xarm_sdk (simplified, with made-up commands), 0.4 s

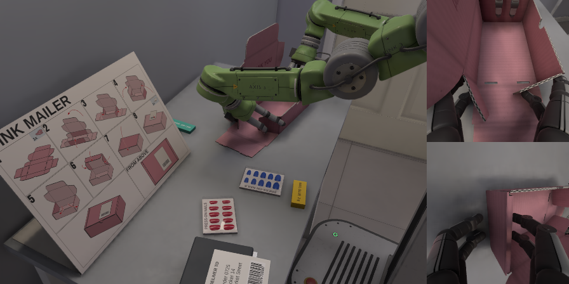R 406 -126 33, 4 48 -88, 4 88 48, 47, tips 19 -33 147, 18 29 147, -18 29 147, -18 -31 147. L 441 91 28, -7 -67 -74, -100 9 1, 126, tips 19 97 134, 18 -54 147, -18 -46 148, -18 53 145. Base. Camera 33 893 612, 45 -66 -60, -83 -56 0
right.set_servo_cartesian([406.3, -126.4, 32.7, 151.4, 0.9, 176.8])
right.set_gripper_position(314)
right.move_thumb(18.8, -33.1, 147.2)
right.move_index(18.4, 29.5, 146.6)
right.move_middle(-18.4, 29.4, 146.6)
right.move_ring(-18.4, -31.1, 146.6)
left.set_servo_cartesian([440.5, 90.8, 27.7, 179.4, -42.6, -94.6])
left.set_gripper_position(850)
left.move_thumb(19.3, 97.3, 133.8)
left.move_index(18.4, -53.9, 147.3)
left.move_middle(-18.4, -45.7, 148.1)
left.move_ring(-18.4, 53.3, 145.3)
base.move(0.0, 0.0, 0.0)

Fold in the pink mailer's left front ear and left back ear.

right.set_servo_cartesian([407.6, -125.7, 35.4, 155.9, 1.3, 176.5])
right.set_gripper_position(283)
right.move_thumb(18.8, -28.7, 146.5)
right.move_index(18.4, 29.6, 146.6)
right.move_middle(-18.4, 28.8, 146.7)
right.move_ring(-18.4, -29.0, 147.3)
left.set_servo_cartesian([433.9, 87.2, 13.7, 179.8, -43.0, -95.3])
left.set_gripper_position(810)
left.move_thumb(19.2, 97.8, 133.8)
left.move_index(18.4, -45.8, 148.0)
left.move_middle(-17.4, -44.6, 148.9)
left.move_ring(-18.4, 46.4, 147.3)
base.move(0.1, -0.2, 0.0)
